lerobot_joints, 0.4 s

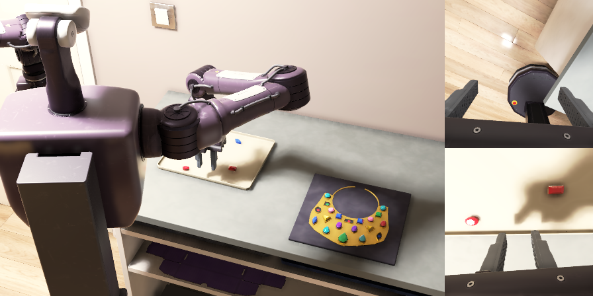R joints 90 60 -109 114 -73 -7 -20, 407 -262 57, 0 0 -100, -31 -95 0, 33. L joints 123 39 -124 106 -72 21 153, 477 194 200, 0 0 -100, 0 -100 0, 110. Torso joints 782. Base. Camera -1090 -348 1320, 78 2 -63, 0 -100 -3
{"right_j1.pos": 90.3, "right_j2.pos": 60.2, "right_j3.pos": -108.7, "right_j4.pos": 113.5, "right_j5.pos": -73.1, "right_j6.pos": -7.4, "right_j7.pos": -19.6, "right_grip.pos": 30, "left_j1.pos": 123.2, "left_j2.pos": 38.8, "left_j3.pos": -124.0, "left_j4.pos": 106.1, "left_j5.pos": -71.6, "left_j6.pos": 20.9, "left_j7.pos": 153.1, "left_grip.pos": 100, "t1.pos": 782.3, "forward.pos": 0.0, "left.pos": 0.0, "turn_left.pos": 0.0}

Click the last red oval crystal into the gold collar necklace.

{"right_j1.pos": 86.9, "right_j2.pos": 47.3, "right_j3.pos": -106.6, "right_j4.pos": 104.7, "right_j5.pos": -71.9, "right_j6.pos": -6.9, "right_j7.pos": -13.5, "right_grip.pos": 30, "left_j1.pos": 123.3, "left_j2.pos": 38.9, "left_j3.pos": -123.9, "left_j4.pos": 106.3, "left_j5.pos": -71.6, "left_j6.pos": 20.9, "left_j7.pos": 153.2, "left_grip.pos": 100, "t1.pos": 782.4, "forward.pos": 0.0, "left.pos": 0.0, "turn_left.pos": 0.0}
